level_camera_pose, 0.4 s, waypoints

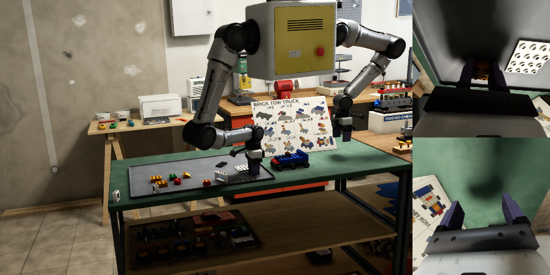R 634 514 1786, 0 100 0, 22 0 -98, 77. L 181 594 1605, 0 100 0, -17 0 99, 31. Camera 1436, -1 26 97, 100 6 0
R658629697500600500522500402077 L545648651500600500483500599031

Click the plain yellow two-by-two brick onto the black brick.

L546647651500600500483500599000
